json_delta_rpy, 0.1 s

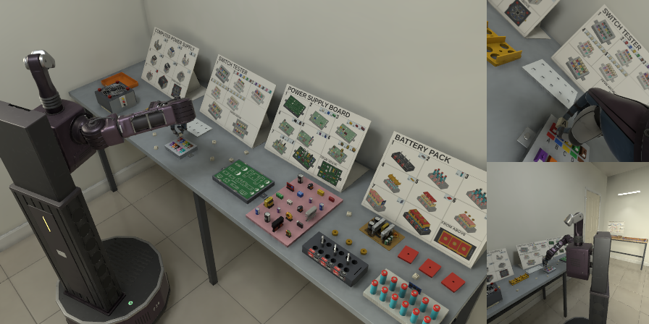R 477 -198 57, 2 -1 -100, 94 -34 2, 5, tips 13 26 104, 13 52 105, 5 36 60, -8 34 54, -18 33 48. Base. Camera -810 -1262 1210, 67 39 -64, 46 -89 -6

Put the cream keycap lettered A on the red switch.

{"arm": {"position": {"x": 0.0, "y": 0.2, "z": -1.6}, "grip": 0.02}}
